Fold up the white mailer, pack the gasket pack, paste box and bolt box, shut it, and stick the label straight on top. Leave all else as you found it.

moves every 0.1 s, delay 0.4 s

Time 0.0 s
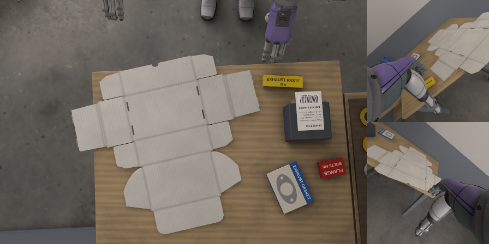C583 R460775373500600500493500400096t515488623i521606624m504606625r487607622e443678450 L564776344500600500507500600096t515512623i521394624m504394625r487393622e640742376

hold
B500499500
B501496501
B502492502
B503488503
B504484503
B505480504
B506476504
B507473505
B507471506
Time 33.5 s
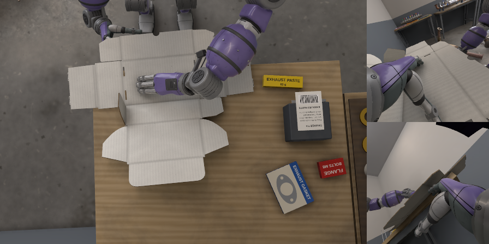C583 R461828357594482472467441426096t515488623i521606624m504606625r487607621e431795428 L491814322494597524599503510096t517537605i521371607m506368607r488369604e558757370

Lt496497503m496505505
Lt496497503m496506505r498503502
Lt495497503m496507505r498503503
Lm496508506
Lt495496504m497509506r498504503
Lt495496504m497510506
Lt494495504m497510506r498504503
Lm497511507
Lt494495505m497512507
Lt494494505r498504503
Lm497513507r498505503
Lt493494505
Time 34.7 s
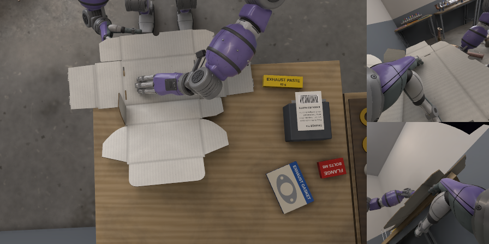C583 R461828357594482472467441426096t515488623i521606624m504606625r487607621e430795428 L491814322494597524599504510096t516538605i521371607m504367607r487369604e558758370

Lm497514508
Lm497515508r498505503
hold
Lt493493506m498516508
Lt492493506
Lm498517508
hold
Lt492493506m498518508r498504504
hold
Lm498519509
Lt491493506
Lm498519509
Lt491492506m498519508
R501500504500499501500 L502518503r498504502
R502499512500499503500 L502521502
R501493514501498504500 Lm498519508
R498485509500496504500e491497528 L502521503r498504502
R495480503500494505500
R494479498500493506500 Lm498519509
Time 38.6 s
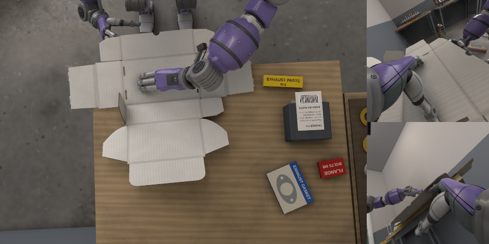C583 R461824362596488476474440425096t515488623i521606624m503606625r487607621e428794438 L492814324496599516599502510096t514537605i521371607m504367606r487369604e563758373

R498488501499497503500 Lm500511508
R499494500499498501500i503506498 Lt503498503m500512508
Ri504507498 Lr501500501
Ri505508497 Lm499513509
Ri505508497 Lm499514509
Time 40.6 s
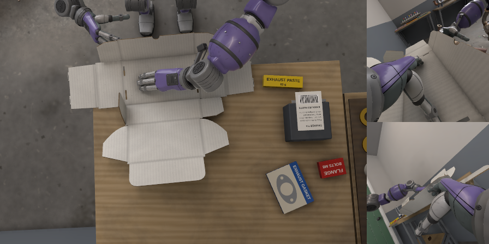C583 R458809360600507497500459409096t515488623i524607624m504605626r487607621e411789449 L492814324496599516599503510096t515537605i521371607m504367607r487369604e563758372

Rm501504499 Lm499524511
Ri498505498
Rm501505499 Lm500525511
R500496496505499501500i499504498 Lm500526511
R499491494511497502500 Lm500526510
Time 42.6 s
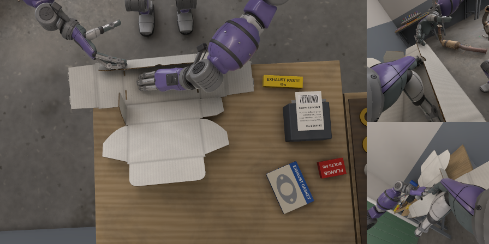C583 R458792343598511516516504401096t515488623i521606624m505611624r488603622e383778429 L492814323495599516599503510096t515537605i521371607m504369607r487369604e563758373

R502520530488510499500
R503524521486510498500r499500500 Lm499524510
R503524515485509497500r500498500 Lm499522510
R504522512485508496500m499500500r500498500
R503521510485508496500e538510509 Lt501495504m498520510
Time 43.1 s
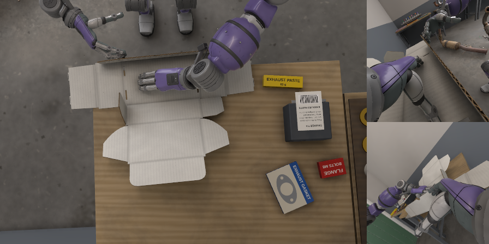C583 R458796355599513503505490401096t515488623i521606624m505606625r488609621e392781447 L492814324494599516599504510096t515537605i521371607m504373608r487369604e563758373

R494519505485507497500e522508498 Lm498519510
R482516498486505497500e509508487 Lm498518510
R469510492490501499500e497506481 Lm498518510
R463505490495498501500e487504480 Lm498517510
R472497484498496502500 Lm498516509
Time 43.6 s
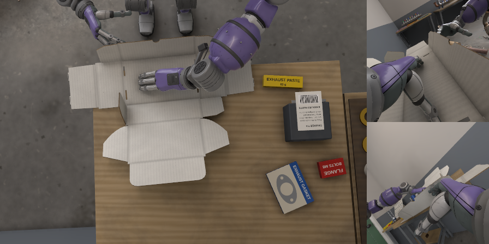C583 R458807361599505485488463408096t515488623i521606624m504606625r488607621e414787456 L492814324494599515599505510096t515537605i521371607m504374609r487369604e563758373

R489491476500495502500 Lm498515509
R503488471500494503500 Lm498514508
R510488471500493504500m501501500
R516489476500491505500 Lm497513508
R521491484500491505500 Lt501497503m497512507
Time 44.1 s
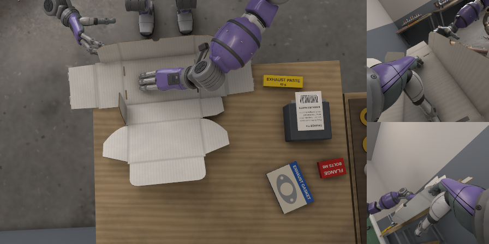C583 R445808354599504488491454412096t515488623i521606624m504606626r488607621e409789445 L493813324493599515599505510096t515536605i521371607m504373610r487369604e564758373

R524493493499490505500m501503499 Lm497511507
R525495500499490506500
R523499508499489506500m500502499 Lm497510507
R521503514500490506500m499500500 Lm497509507
R516509518500490505500 Lm497508506
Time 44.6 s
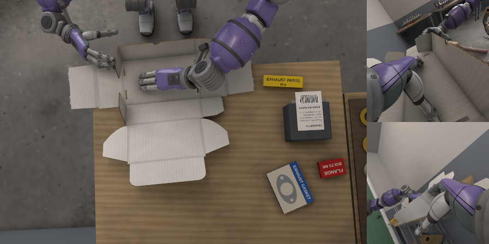C583 R454802345599512503508453412096t515488623i521606624m504606625r488607621e404790433 L493813324494599515599505510096t515536606i521371607m504373610r487369604e564758373

R511513519500491505500i500499501m500499501e492497500
R505510513500493504500 Lm497507505
Rm500498501
R497496491500503498500m500499500 Lt502498502m497506505
R492490479501508496500 Lm496505505
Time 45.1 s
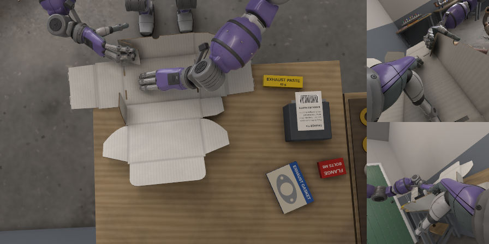C583 R463805354596521520528454416096t515488623i521606624m504608625r488607621e401789432 L493814324494599515599505510096t515536606i521371607m504373610r487369604e564758373

R485491475501510495500
R479495478501511494500 Lm496504505
R476500487501512493500
R474503496501512494500 Lm496503505
R481504501500508496500
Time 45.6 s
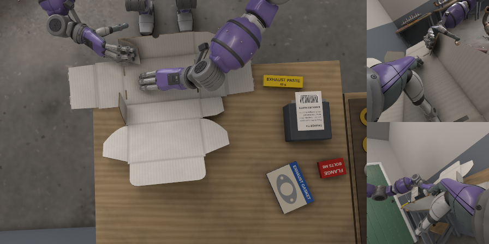C583 R460803349597519515522453414096t515488623i521606624m504607625r488607621e402789431 L493814324494599516599504510096t515536606i521371607m504372609r487369604e564758373

R491502500500504498500
Lm496502504
hold
Lt502499502m496501504
hold
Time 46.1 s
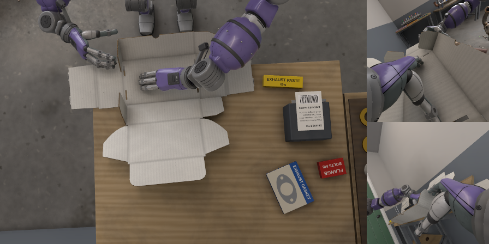C583 R450803346599510499504453412096t515488623i521606624m504606625r488607621e405790435 L493814324494599515599504510096t515536606i521371607m504372609r487369604e564758373

Lt502499502
Lm497506505
Lt502498502m498508506
Lm498509506
Lm498510507
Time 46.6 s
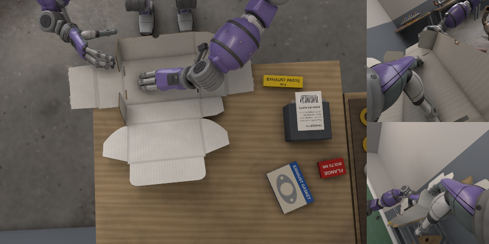C583 R450803346600510498503453412096t515488623i521606624m504606625r488607621e405790436 L493814324496599516599503510096t515537606i521371607m503365607r487369604e563758373

Lm499511507
Lm499512507r501500500
Lm499513507
R497501501503500500500
R488503507510502501500 L504519505t501498502m499514508
R480504512515504502500 Lm499515508
R477503514517505502500e476482526 Lm499516508
R477503514518505502500
R477503513518505502500 Lm499517509
R480507511517504501500 Lr499500500
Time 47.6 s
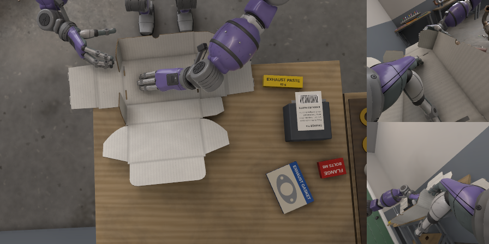C583 R447803348599511498502461408096t515488623i521606624m504606625r488607621e401787441 L493814324496599516599503510096t515537605i521371607m503366606r488369604e563758373

R487517509514503501500 Lm500518510
R495527504509502501500 Lm500519510
R503533498 Lm500520510
R508530488 Lt501497503
R509519474 Lm500521511
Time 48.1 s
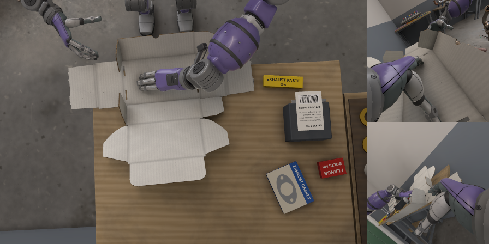C583 R435806355599516494495491401096t515488623i521606624m504606625r488607621e390778451 L492814324496599516599503510096t515537605i521371607m503366606r488369604e563758373

R508501470 Lm500522511
R505481481e488496491 Lm500523511
R505469495 Lt500497503
R509465500 Lm500524511
R516466500i501501500 Lr500500501
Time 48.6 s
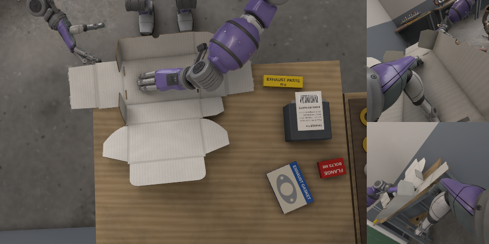C583 R438818349598516493494496400096t515488623i521606624m504606625r488607621e394784441 L492814324496599516599503510096t515537605i521371607m504366606r488369604e563758373

R524471501 Lm500525512
R530478503 Lm500526512
R534484503i502501500
R531490502i503501500e497499497 L505519506503500496500m500527511
R518496501 Lr500501500
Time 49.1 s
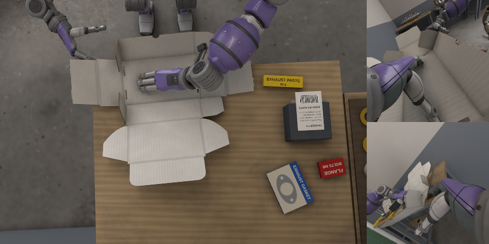C583 R443803346598517493494497400096t515488623i520606624m504606625r488607621e387778444 L492814324496599516599503510096t515537605i521371607m504367606r487369604e563758373

R500501499500500500500i502499500 Lm500528511
R481507497i499499500
R468513495 Lm500529511r500500499
R466519495
R473520496i499504499
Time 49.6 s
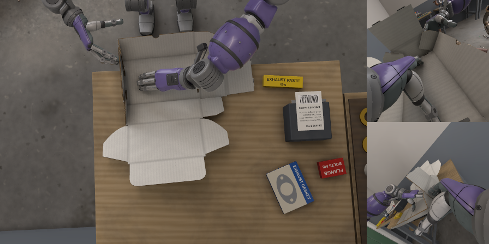C583 R455797348598517493493496400096t515488623i522607624m504607625r488607621e386777444 L492814324495599516599503511096t515537605i521371607m504367607r488369605e563758373

R485513497
R494506498 Lm500530511
Ri500501500 Lt500496504
hold
hold
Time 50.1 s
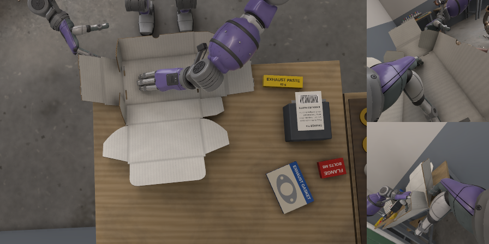C583 R441804346598517493493496400096t515488623i521604625m504607625r488607621e388779444 L492814324495599516599503510096t515537605i521371607m504367607r488370604e563758373

R497498514501498501500t500502501i500499501m500498500r500498500 L507515504
R494494527502496503500t500507501i500494501m500493500r500492500 L509512503
R496483520504492506500t500512501i500488501m500488500r500488500e469471506 L508512501503501496500m499530510
R500473503506488509500t500514501i500486500m500488500r500488500 L507513499502502496500
R503467494507486510500i501495500m500490500r500495500 L506514497502502495500
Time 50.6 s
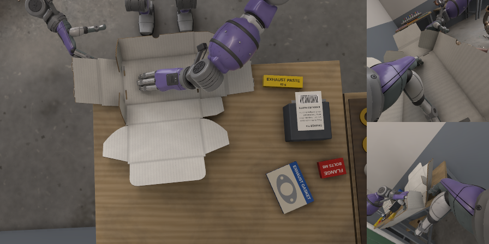C583 R441805347598517493494496400096t515488623i521605625m504607625r488607621e388778446 L492814324495599516599503510096t515537605i521371607m504367607r488369604e563758373

R503468493506487510500i501496500m500495500r500495500 L506514496502502495500m498522508
R504468493506487510500t500520498i500482500m500482500r500480500 L506514497503503494500t496497503m496519508
R503472493506488508500t500512498i500485500m500486500r500484500 L505515497t496497502m496516507
R502481495504492506500t500503499i500496500m500495500r500495500 L504515498t495497502m495513507
R501492497t500490500i500510500m500509500r500510500 L504515499502501494500m495512507
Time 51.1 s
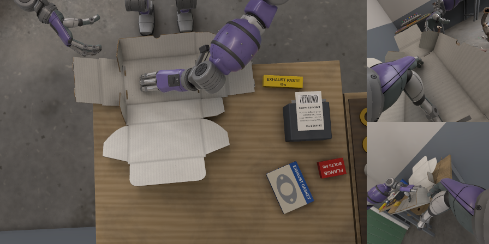C583 R439793353595530513512505401073t515504627i521592625m504592625r488594621e368760438 L493813322494599516600504508096t517537606i521371607m507377610r488369604e562758372

Rt500488500i500512500m500511500r500511500 Lm494510507
L504515501t496497502m493508507
Lm493507506
Rt500499500 Lm492505505
Lt496498501m492504505
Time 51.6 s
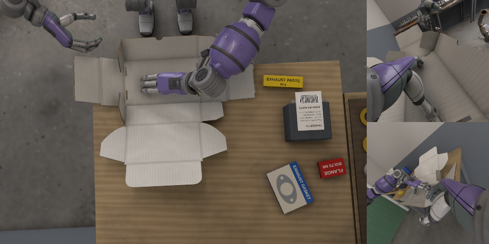C583 R440783352588539528524514404060t515510625i521584626m504585626r488585622e361750428 L494813321494598517600505505096t516536606i521371607m507378611r488369604e560757371

Lm492503505
R499501498 Lm492502504
Lt496499500m491500503
Lm491499503
Lt496500500m492499502
Lt496500500m493500502
hold
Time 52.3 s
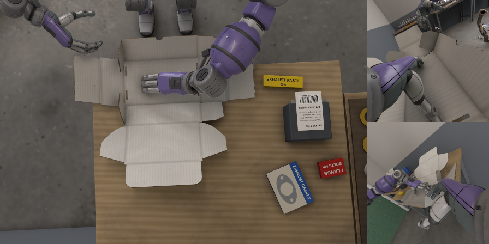C583 R440783352588539527524513404070t515504625i521590626m504589625r488589622e361750428 L494813321495598517600505505096t515535607i521371607m504375611r488369604e561757371

R507498495501498504500t500505500i500496500m500494500r500494500 L502509501t496500500m496503503
R518492491501495511500t500510500i500490500m500489500r500489500 L502501501
R526488488501493516500t500511500i500489500m500489500e494483460 L502496497500500496500
R527487488500494517500t500503500i500496500m500495500r500495500e504499461 L502496490496500497500t499500500m498507503
R527487488500494517500t500503500i500496500m500497500r500498500e512513461 L503498485493500497500t503501500m499505502
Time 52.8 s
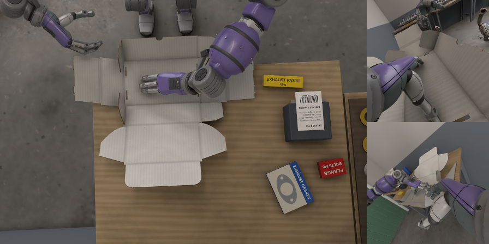C583 R441783352587540528525514404069t515505625i521589626m504588625r488588622e361749427 L494813321496599517600503505096t514536606i521371607m500367608r487369604e561757371

R528488488500494517500t500500499i500498500m500499500 L503498483491500498500m500504500r501499500
R529492490499495518500t500510499i500493499m500497499 L502501484491500498500m502498498
R529497495498496519500t500502500i500499500m500499500 L501507489493500498500t501500499m503497497
R528503500497498519500m500501500 L500513495496500498500
R527507504496499519500m500501500 L500517499498500498500m503498499e497503500
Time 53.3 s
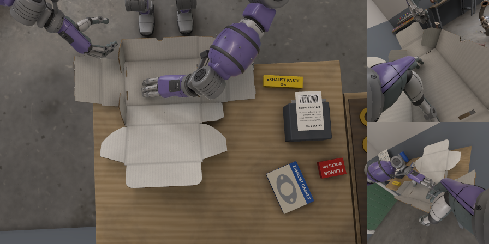C583 R454778346567563539531524408049t515514624i521578626m504578625r488579622e364750406 L496812315500600508600499505096t514536607i521371607m499373611r486370604e561755369

R526510505495499519500i500501500 L500519501m502500501
R526511504495499518500 L501517502m502502503
R525512504495500518500 Lt500499501m502505504
R524514504494501518500 Li499501501m501506505
R522517503492502517500 Lt501499502i498501501m501507506
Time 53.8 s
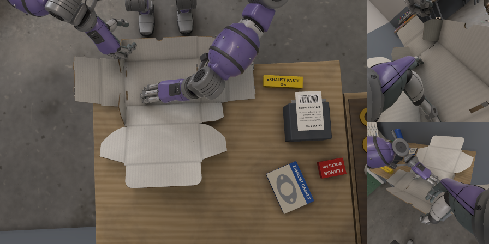C583 R468780347540584537526528407046t515516624i521577626m504577625r488578622e379758385 L496815312500600500600500506096t515537605i522370606m504366604r487369604e560756370

R518521501490504515500
R515523500489505514500 Lt500498502m501509507
R514525500488505514500 Lt500498503m501510508
R511525498487505511500 Li498502502
R506525491487503505500e509506501 Lm501511509
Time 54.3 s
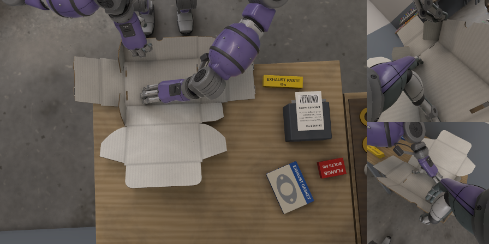C583 R479789348513596524514522403046t515516624i521577626m504577625r488578622e398763372 L496815311500600500600500506096t515537605i522369606m504365605r487369604e560756370

R502520482489501501500e498501502 Lm501512509
R501511471e497496498 Lm501513509
R501508466e499494496 Lt500498502m501514508
R501516470e499498498 Lt500497502m501514508
R500522480t500501500 Li499502501m501515509
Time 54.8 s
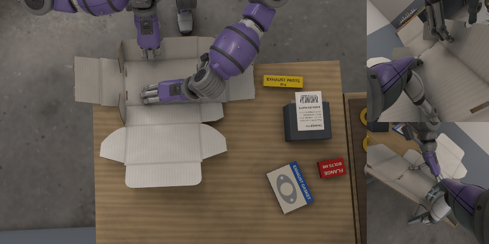C583 R483801345500600502505502400046t515516624i521577626m504577625r488578622e407767370 L496814311499600499600501506096t515537606i521370607m504366606r487369604e560756370

R500519490 Lm501516509
R500512496 L502514503
R499512498 L502512503t500497503m501517509
R499511499500500500500t500501500 L503500502t500494507i500506505m500513509r500505505
R498511500 L505478501t500488510i500511509m500515511r500511509
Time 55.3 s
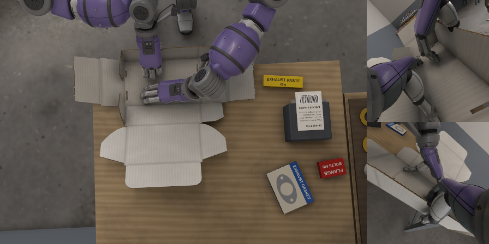C583 R484808333500600500506500400047t515516624i521577626m504577625r488578622e408767370 L495814311499600499600501506096t515537605i521370607m504366606r487369604e560756370

Ri500503501m500501501 L509458499502499496500t500488509i501512509m501514510r500512510
Ri500505501m500502501 L511446498503497499500t500490507i501512509m500512509r500513509
L515452501505494500500t500494504i500512508m500511508r500512508e517477498
Ri501506501 L521468504509490502500t500496502i500511507m500512506r500513507e520484504
Ri501507501m500503501 L526482506512487504500t500497502i500513506m500513504r500512505e520492510
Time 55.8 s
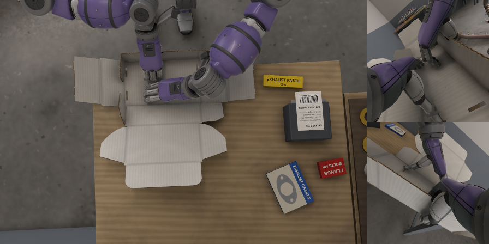C583 R484809332501600497506497400044t515516624i521574625m504576624r488578622e408767370 L497806312502600501600498506096t515527614i521380615m504380617r487378612e563752369

Rt499501500m500503502 L528488507513485504500t500496502i500513503m500513501r500512502e521496514
Ri501508502 L528490507512485504500t500493504i500512502m500510501r500511501e520496514
Rm500503502 L528493507512485504500t500492504i500510500m500512500r500512500e520497515
Ri501509502m500503502 L529492507512485504500t500489504i500504500m500505500r500505500
Ri501510501 L529492508512485504500t500488503i500503500m500505500r500504500
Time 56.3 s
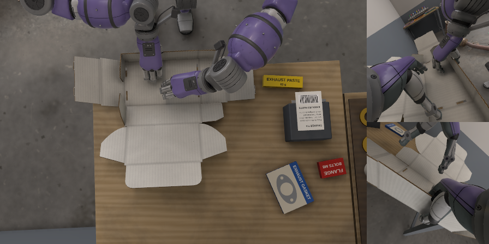C583 R484809332501600497506497400044t515516624i521574625m504576625r488578622e407767370 L508789315496599516597500525096t515519619i521398625m504399625r488397622e573745372

Rt500500499m500504501 L529492508512484504500t500490501i500503500m500503500r500503500
Ri501511500 L530493508513484504500t500490500
Rm499504501 L529494508512485505500t500495501
Rt500499500i501511500 L529495508512485506500t501477501i500513500m500507500
Ri500511501 L525499509511486507500t500497500i500501500m499500500
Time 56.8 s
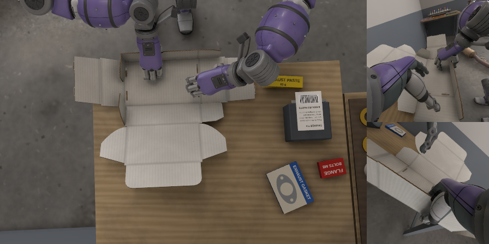C583 R484809332501600497506497400044t515517624i521575626m504577625r488578622e407768370 L523784321482592533586499551080t515504625i521408626m504409625r488408622e584743381

Rt500499501 L521503509510487509500t500492500i500504500m500502500
L516508509509487511500t499508499i500493500m500496500
L514510509508487512500t500505499
L514511510507487513500m500498500
L514511510507487513500e510501523
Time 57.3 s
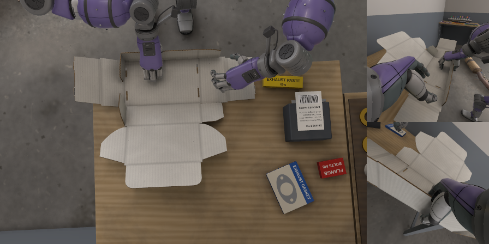C583 R484809332501600497506497400046t515516624i521577625m504577625r488578622e407768370 L536781326460581544570496571062t515491625i521415626m504413625r488410622e592742392

Rt501501500m500504502 L514513511508487513500
Ri501509501 L514513511508487513500
Rm501503502 L514513511507487513500
L514512511507487513500
L511513511507487513500
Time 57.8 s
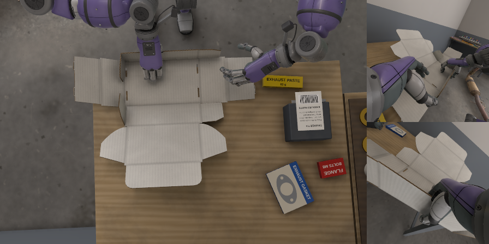C583 R484809332501600497506497400047t515516625i521577625m504577625r488578622e407768371 L542786332434563541552499586070t515496624i521411626m504411625r488410622e597744404

L507514510507487513500e501509522
Rm500504502 L501516508505486513500e498516524
Rt499501500 L492517506503485512500e494522525
L485518503501484511500e490527526
L481519501500483511500e484533528
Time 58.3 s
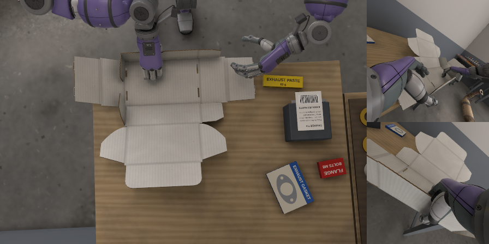C583 R484809332501600497506497400046t516516625i521577626m504577625r488578622e407767371 L547791338413540528530498595070t515496624i521411626m504411625r488410622e600746415

Ri500509500 L479520501500483511500e479537529
L480518501499484510500e475536527
L483515501499487508500e475531523
L490508500500493504500e483519514
L496504499501497501500
